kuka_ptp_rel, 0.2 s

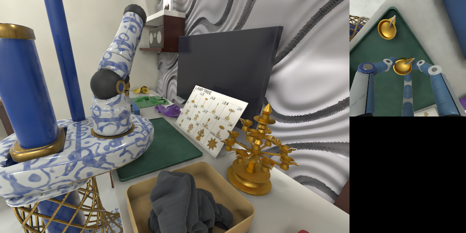R joints -43 38 33 126 -45 27 89, 173 342 852, -1 0 -100, 93 37 -1, 29, tips 0 -36 147, 14 8 147, -13 8 147. Torso joints 573. Base. Camera -2 -592 1255, 45 80 -39, 88 -48 4

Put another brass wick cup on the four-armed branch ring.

PTP_REL {A1 11.59, A2 -4.82, A3 4.18, A4 3.60, A5 8.54, A6 1.20, A7 -4.10}
GRIP(13.9)
